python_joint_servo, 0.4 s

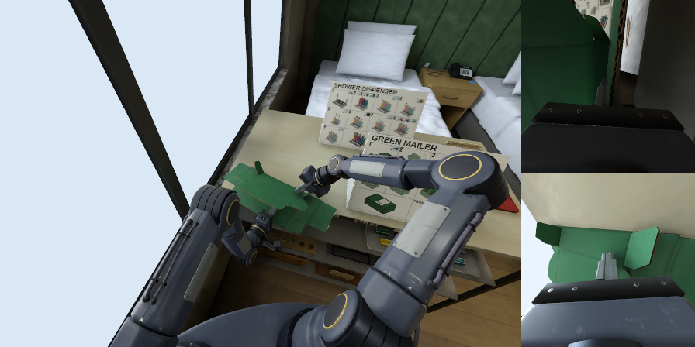R joints 47 47 37 94 -24 30 36, 547 -279 48, 34 43 -84, -60 -58 -54, 0. L joints -33 93 -11 90 -13 -81 -94, 520 -187 1, 70 -71 0, 0 0 -100, 3. Torso joints 532. Base. Head -12 47. Camera 52 -20 725, 67 -14 -73, -21 -98 0
right.servo_j([0.828, 0.817, 0.642, 1.644, -0.416, 0.532, 0.631])
right.gripper.move(0.000)
left.servo_j([-0.570, 1.619, -0.186, 1.576, -0.224, -1.417, -1.647])
left.gripper.move(0.003)
torso.move(0.532)
base.move(0.000, 0.000, 0.000)
head.move(-0.210, 0.820)

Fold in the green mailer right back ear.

right.servo_j([1.026, 0.828, 0.830, 1.743, -0.306, 0.498, 0.544])
left.servo_j([-0.521, 1.593, -0.281, 1.634, -0.408, -1.481, -1.560])
left.gripper.move(0.000)
